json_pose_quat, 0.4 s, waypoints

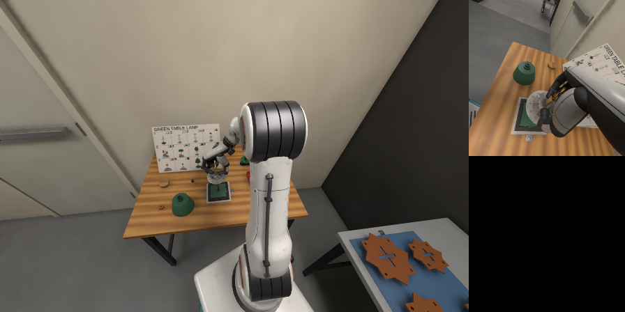R 531 -64 163, -18 5 -98, 66 75 -9, 15, tips 24 39 155, 25 88 157, 9 64 89, -15 61 79, -31 60 72. Camera 14 115 797, 64 -36 -68, -49 -87 0
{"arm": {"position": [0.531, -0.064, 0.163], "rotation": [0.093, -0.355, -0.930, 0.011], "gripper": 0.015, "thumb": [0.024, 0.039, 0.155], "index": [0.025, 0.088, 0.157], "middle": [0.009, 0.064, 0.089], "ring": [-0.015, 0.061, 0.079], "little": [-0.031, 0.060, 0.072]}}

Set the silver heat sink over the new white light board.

{"arm": {"position": [0.531, -0.064, 0.158], "rotation": [0.095, -0.354, -0.930, 0.011], "gripper": 0.000, "thumb": [0.024, 0.044, 0.153], "index": [0.026, 0.083, 0.155], "little": [-0.030, 0.059, 0.073]}}
